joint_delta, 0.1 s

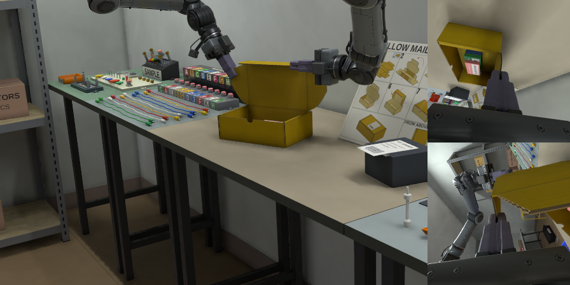R joints 46 35 -89 62 -10 65 -49, 476 -67 1035, -8 100 0, -4 0 -100, 2. L joints 36 39 -43 76 -72 -7 17, 501 194 989, 4 -56 -83, 100 8 0, 2. Torso joints 632. Base. Camera -969 -1136 1327, 69 67 -27, 68 -73 -7

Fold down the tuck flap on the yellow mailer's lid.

R499500501500503499498521 L501500499499499500500498 B500500500
